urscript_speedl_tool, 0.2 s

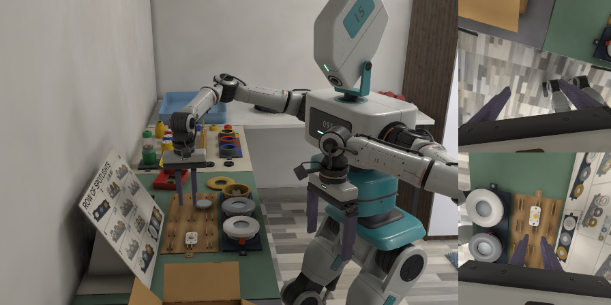R -139 660 1312, 2 100 0, -100 2 -3, 31. L 235 609 983, 0 100 0, -43 0 90, 128. Base. Camera 778, 0 36 93, 100 1 0

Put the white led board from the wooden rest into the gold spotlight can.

speedl(in_tool([0.155, -0.026, 0.066, 0.02, -0.01, -0.05]), a=5) # right
rq_move(192) # right
speedl(in_tool([0.000, 0.000, 0.000, 0.00, 0.00, 0.00]), a=5) # left
rq_move(0) # left
set_base([0.000, 0.000, 0.00])
